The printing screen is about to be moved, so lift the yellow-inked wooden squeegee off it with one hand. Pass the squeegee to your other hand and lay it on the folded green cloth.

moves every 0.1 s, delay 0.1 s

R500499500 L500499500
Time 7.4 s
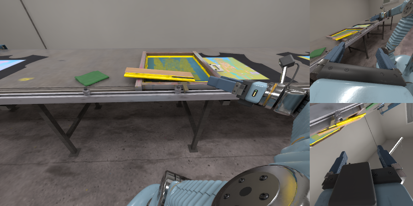C538 R552547342432507573429470437094e529538250 L421547273577507564557538427094e428541175

R501500507501500499500
R501501517503499498500
R501502532505499497500
R500504545507499496500
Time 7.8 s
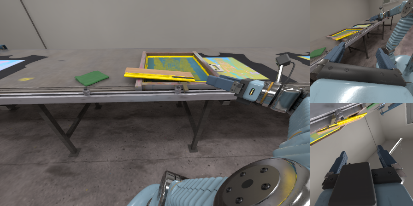C538 R552548349432506573429474435094e532537254 L420547273577507564557538427094e428541175

R498504554508499494500
R495504558509499493500
R491502559509500492500
R487501558509502491500
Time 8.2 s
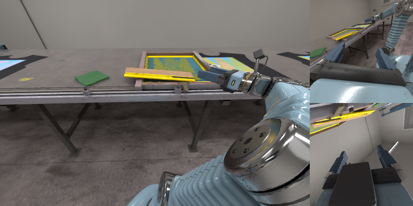C538 R551550370431505572428488432094e540536268 L420547273577507564557538427094e428541175

R483500557509503490500
R480499556509504489500
R476498555509504489500
R472497553509505488500
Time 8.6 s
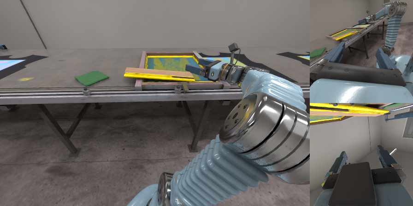C538 R543550393434506575425507434094e542535280 L420547273577507564557538427094e428541175

R469496551509506488500
R467494548508508487474
R464494545508509487500
R461493543508510486500
